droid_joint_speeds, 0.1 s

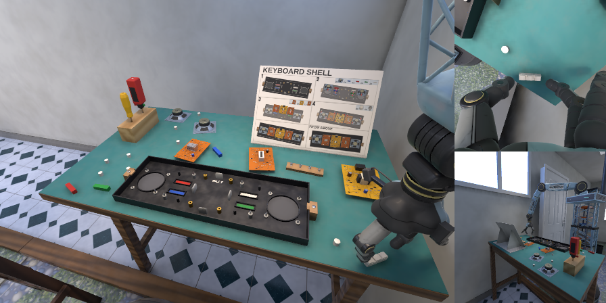R joints 50 80 -5 80 12 21 -19, 471 -562 53, -1 0 -100, 72 -69 0, 63, tips 0 -44 176, 30 123 159, 0 42 178, -30 123 159. Torso joints 909. Base. Camera 87 -413 523, 69 41 -60, 48 -88 -4

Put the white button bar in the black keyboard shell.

[0.33, 0.02, 0.26, -0.07, 0.06, 0.08, -0.33, 0.58, 0.000, 0.000, 0.000, 0.000, 0.000, 0.000, 0.000, 0.000, 0.000, 0.000, 0.000, 0.000, -0.010, 0.000, 0.000, 0.00]
